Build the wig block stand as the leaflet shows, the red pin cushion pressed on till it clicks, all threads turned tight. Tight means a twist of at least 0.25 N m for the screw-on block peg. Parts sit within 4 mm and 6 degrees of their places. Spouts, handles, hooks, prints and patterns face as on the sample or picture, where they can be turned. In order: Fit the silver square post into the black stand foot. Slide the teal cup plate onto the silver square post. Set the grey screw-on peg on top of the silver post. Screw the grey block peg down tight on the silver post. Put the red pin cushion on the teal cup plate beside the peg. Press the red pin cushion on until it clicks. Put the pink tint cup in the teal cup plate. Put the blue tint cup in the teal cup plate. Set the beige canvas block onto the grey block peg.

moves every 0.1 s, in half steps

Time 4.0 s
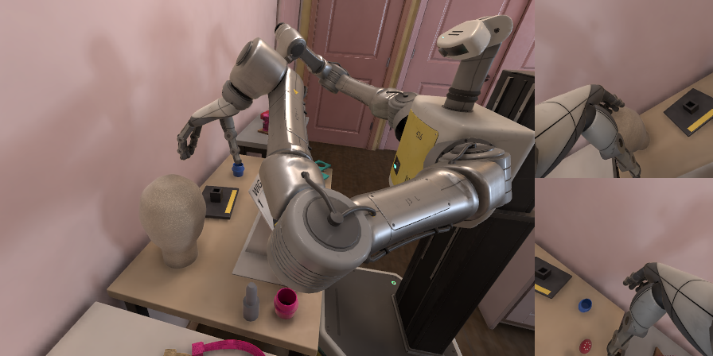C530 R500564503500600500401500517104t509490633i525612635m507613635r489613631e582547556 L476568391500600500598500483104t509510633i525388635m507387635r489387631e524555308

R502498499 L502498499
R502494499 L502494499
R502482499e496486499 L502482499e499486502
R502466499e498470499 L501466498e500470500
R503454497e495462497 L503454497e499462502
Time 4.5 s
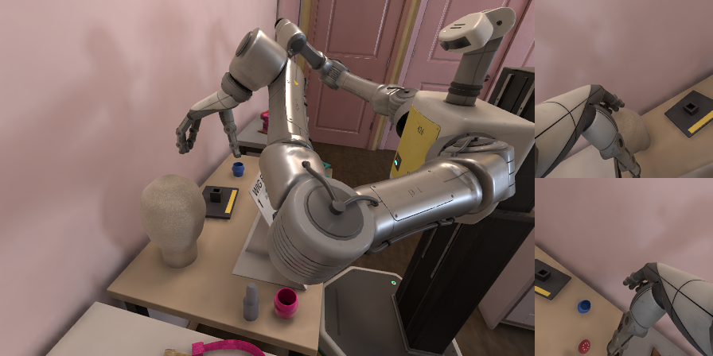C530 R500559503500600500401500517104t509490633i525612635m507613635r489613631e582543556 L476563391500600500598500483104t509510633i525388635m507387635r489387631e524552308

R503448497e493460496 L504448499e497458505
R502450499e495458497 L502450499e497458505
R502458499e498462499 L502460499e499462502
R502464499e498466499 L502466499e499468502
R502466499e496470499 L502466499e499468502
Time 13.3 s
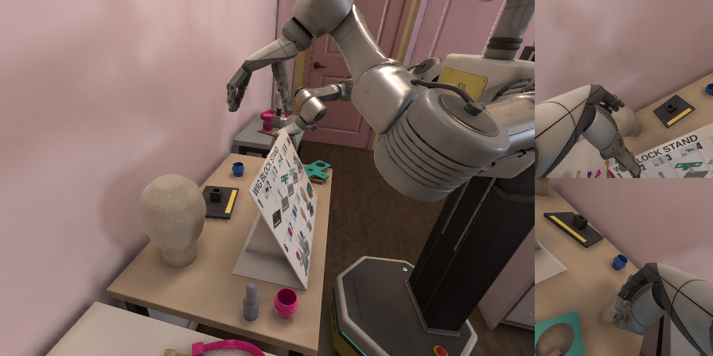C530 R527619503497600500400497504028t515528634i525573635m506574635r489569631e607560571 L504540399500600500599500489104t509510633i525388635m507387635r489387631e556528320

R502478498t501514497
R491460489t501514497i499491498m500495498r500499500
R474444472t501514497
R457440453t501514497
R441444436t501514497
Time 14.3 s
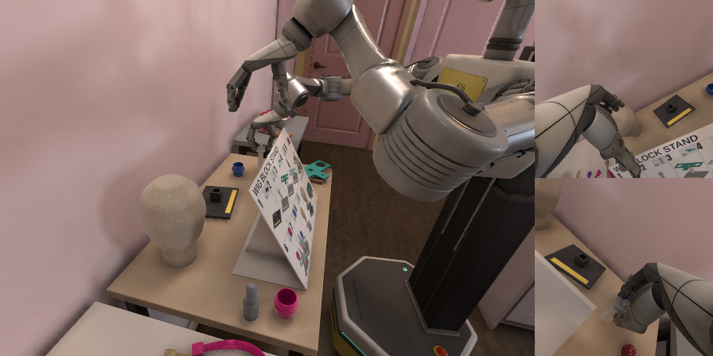C530 R502600477498600500400498505027t515529634i525573635m507573635r489568631e578557548 L504540399500600500599500489104t509510633i525388635m507387635r489387631e556528320

R426478421t500514497
R426482421t500514496
R426486421t500514496
R426490421t500514496e455496399
R426494421t500514496
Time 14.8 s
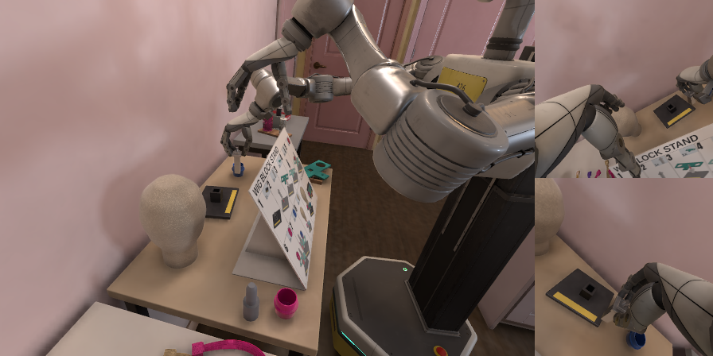C530 R482596455499600500400499506027t515529634i525573635m507573635r489568631e562553523 L504540399500600500599500489104t509510633i525388635m507387635r489387631e556528320

R431506427500502504500t500514496
R437520436t500514496
R455530453t500514497
R476530476t500514497
R494522496498502502500t500514497
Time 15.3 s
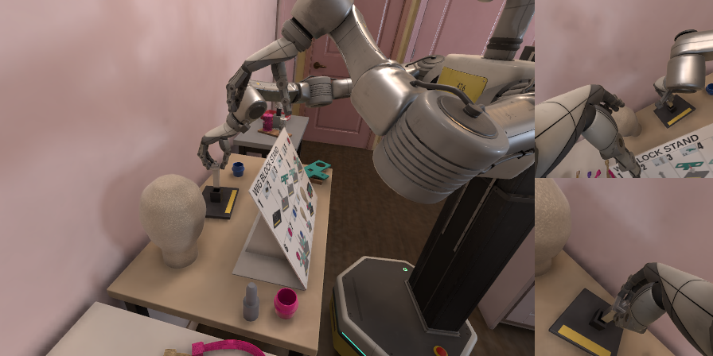C530 R467602440498600501400498506027t515529634i525573635m507573635r489568631e556551501 L504540399500600500599500489104t509510633i525388635m507387635r489387631e556528320

R500510504t500514496
Rt500514496
R502498502500500502500t500514496
Rt500514496
Rt500514496
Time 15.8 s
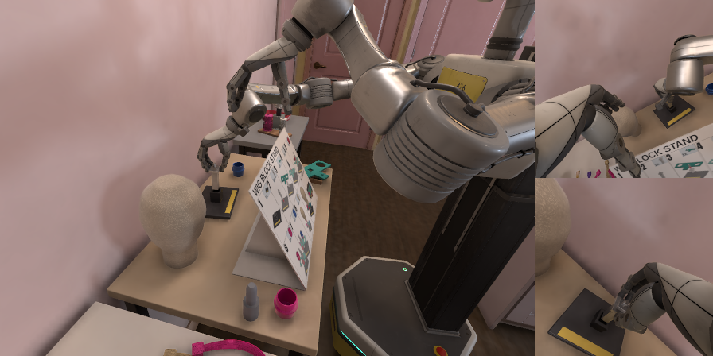C530 R467603440497600500400497507027t515529634i525573635m507573635r489568631e556552501 L504540399500600500599500489104t509510633i525388635m507387635r489387631e557528320

Rt499514496
Rt499514496
Rt499514496
R504498504t499514496
R504498506t499514497
Rt499514497
Rt499514496
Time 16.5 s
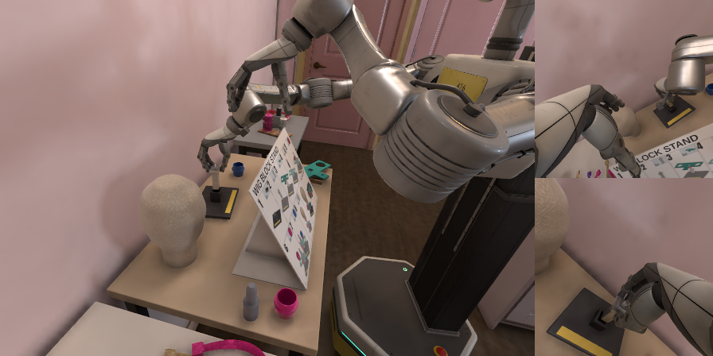C530 R467603441497600500400497507027t515529634i525573635m507573635r489568631e556552502 L504540399500600500599500489104t509510633i525388635m507387635r489387631e557528320

Rt499514496
Rt499514496
R504502502496498498500t499514496
R504508502494498498500t499514496
R502512504t499514496
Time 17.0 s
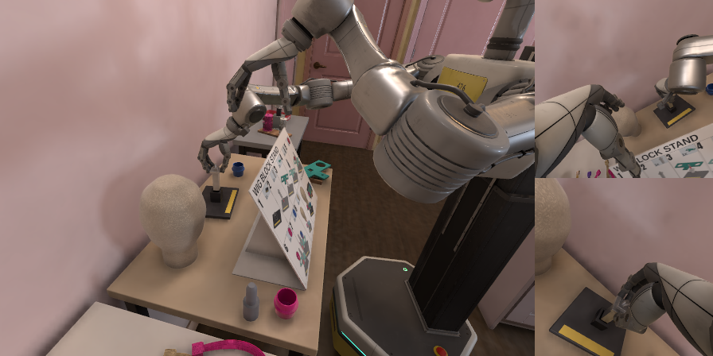C530 R467605441498600498400498506027t515529634i525573635m507573635r489568631e557553502 L504540399500600500599500489104t509510633i525388635m507387635r489387631e557528320

R502512502t499514496
R502518500t499514496
R502524502t499514496
R502528502t499514496
R504528502t499514496
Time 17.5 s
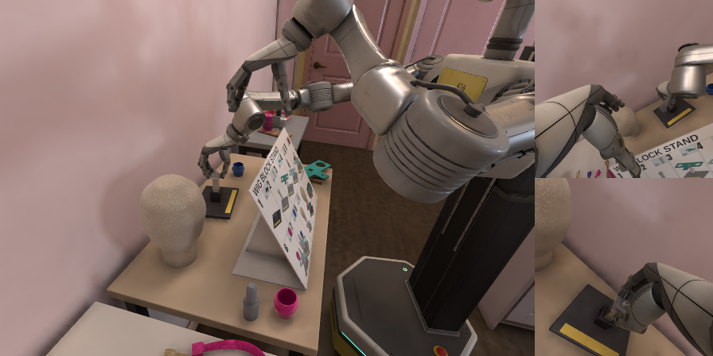C530 R467611441498600498400498506027t515529634i525573635m507573635r489568631e557556501 L504540399500600500599500489104t509510633i525388635m507387635r489387631e557528320

R504524502t499514496
R504518502t499513497
R504510502t499513497
Rt498514496m500495499
Rt498514496
Rt498514496
Rt498513497i500492498
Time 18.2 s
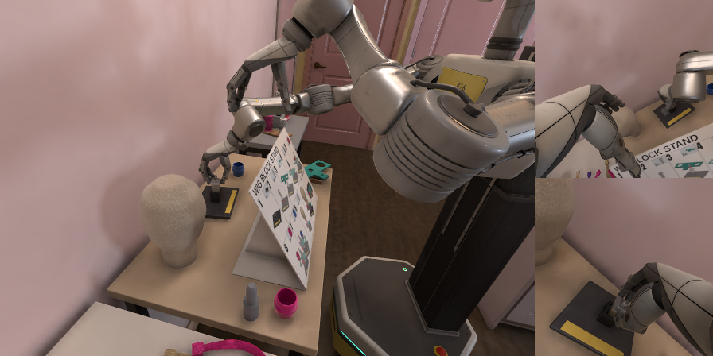C530 R467615441498600498400498506027t515529634i525573635m507573635r489568631e558558501 L504540399500600500599500489104t509510633i525388635m507387635r489387631e557528320

Rt497505499i500504499m500500499r500501500
Rt494484502i501530497m500520499r500514501
Rt491454496i503550489m500548491r500541497
R502498502t491439485i499558479m500559482r500560485
Rt494453482i498537482m500545480r500557476
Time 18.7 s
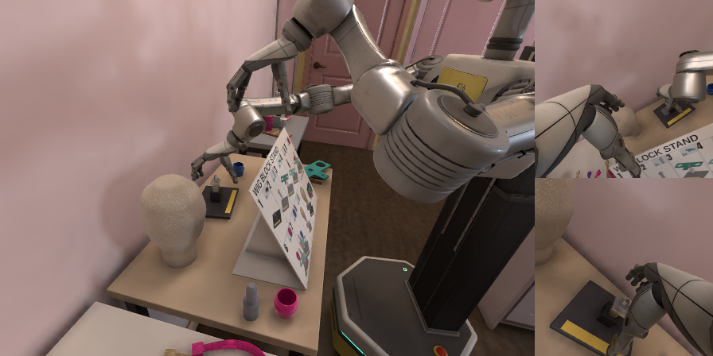C530 R467616441498600498400498506104t507477628i526631620m507628623r489620624e558558501 L504540399500600500599500489104t509510633i525388635m507387635r489387631e557528320

Rt497474483
Ri500507494m500508493
hold
R502496502t500504504i500499501m500498502r500499502
R502486502t501510509i500494506m499494506r500495505e499502492
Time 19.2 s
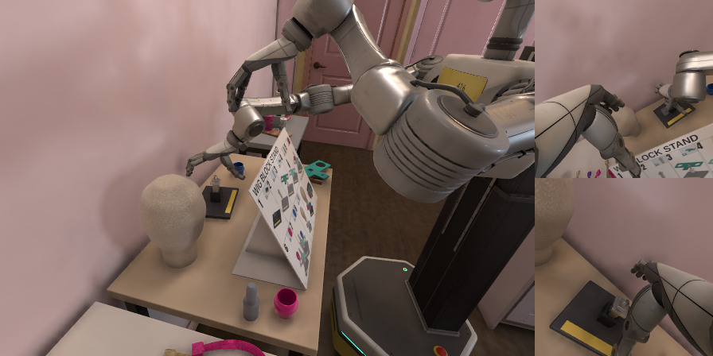C530 R467615441498600498400498506104t506464618i525640613m507640614r489642610e558558501 L504540399500600500599500489104t509510633i525388635m507387635r489387631e557528320

R502472502i500491509m499491509r500491508
R504454502t501508505i500490509m500490509r500490509
R504438504t501509504i500489509m500489509r500489509
R511432517500506500500t501509503i500489508r500489508
R523434534498512500500t499500501i500499500m500500499r500495504
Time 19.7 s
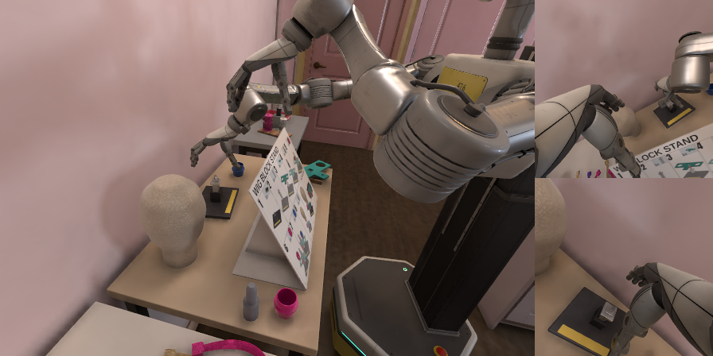C530 R469601443498600498400498509104t507478627i525624627m506626627r489625624e557553504 L504540399500600500599500489104t509510633i525388635m507387635r489387631e557528320

R540448557498516500500t499493497i500499500m500499500r499500500e508492560
R555462574498518498500t499496498i500498502m500496503r500499501e520504577
R568478583498520498500t500501500i500497503m500496504r500497502
R574490583500520498500t501504501i500497503m500497503
R578506579500520498500t501505501i500498501
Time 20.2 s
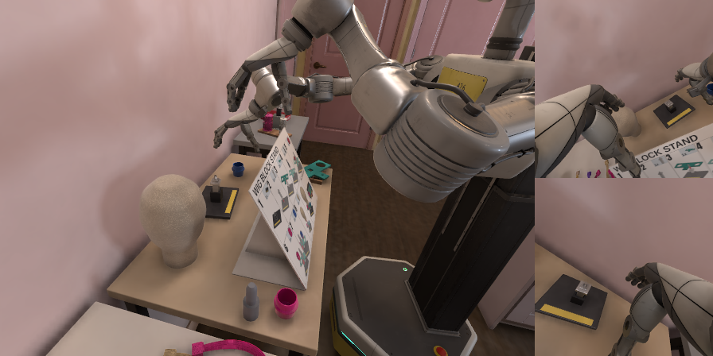C530 R484595462496600496404498526104t507477627i525623629m506623630r489623626e563553525 L504540399500600500599500489104t509510633i525388635m507387635r489387631e557528320

R580512575498520498500m500499500
R585520568498518498500t500502501i500497501m500498500e545526569
R589524562498518498500t500501501i500501500m500500499e546530561
R590530558498518496500i500501500e548528557
R592532552500518496500t500501500m500501500
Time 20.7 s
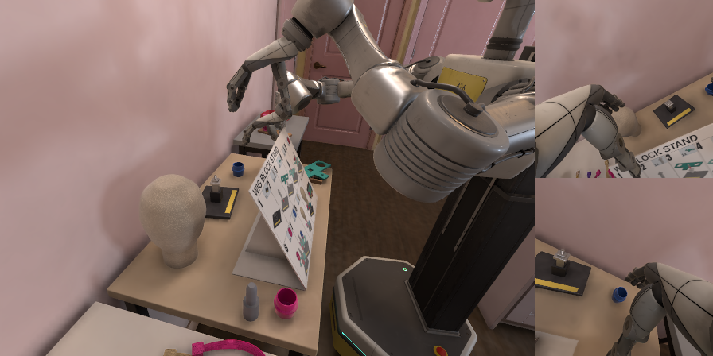C530 R507601479496600494409499542104t508480628i525622630m506622629r489623626e576559545 L504540399500600500599500489104t509510633i525388635m507387635r489387631e557528320

R593536545500518498500
R595536541498518500500e547512547
R597538537498516498500e543500545
R599540533498516498500e543502541
R598540529498516498500e537496535
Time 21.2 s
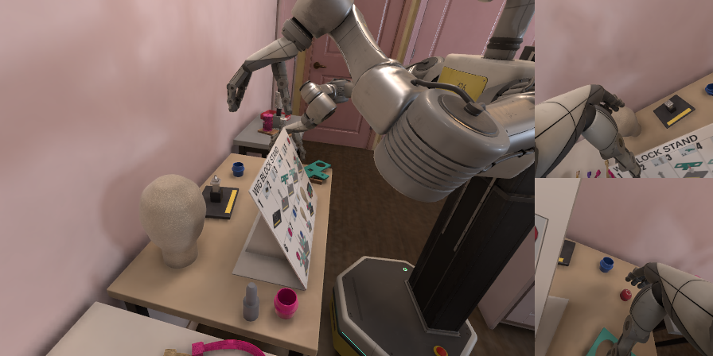C530 R532611489494600493417499556104t508481628i525622630m506623630r489623626e588561558 L504540399500600500599500489104t509510633i525388635m507387635r489387631e557528320

R600540527498516498500e536498531
R600542523500514498500e532502526
R598544519500514498500e526500520
R589546516498514498500e517496515
R579546512498512500500e509494507
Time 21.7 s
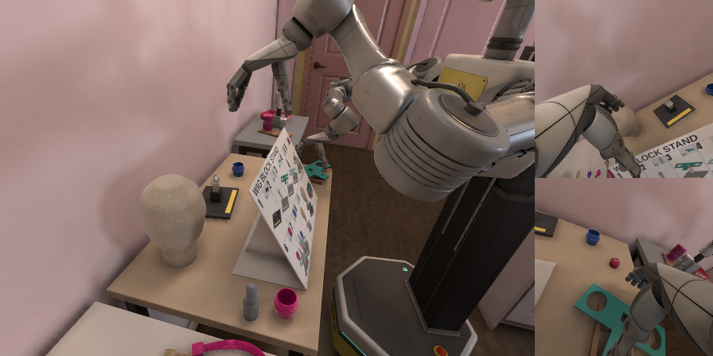C530 R554621494493599493425500566104t508481628i525622630m506623630r489623626e597560565 L504540399500600500599500489104t509510633i525388635m507387635r489387631e556528320

R553538506500510500500e498498502
R528528502500506498500e496502496
R512516499e496502496
Re498500498
R502500500500500500500
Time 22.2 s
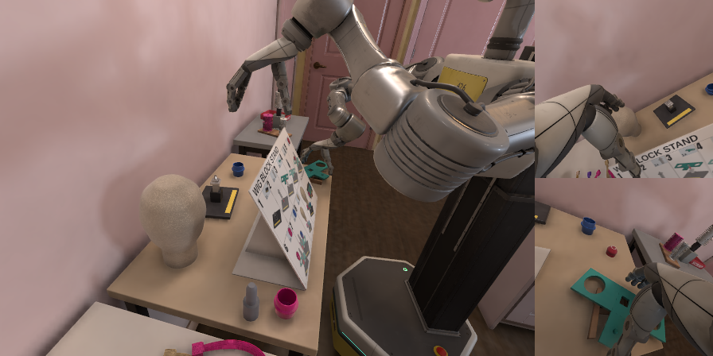C530 R562628495493599492428500569104t508481628i525622630m506623630r489623626e596561565 L504540399500600500599500489104t509510633i525388635m507387635r489387631e556528320

hold
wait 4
R500498498
R500498496
hold
hold
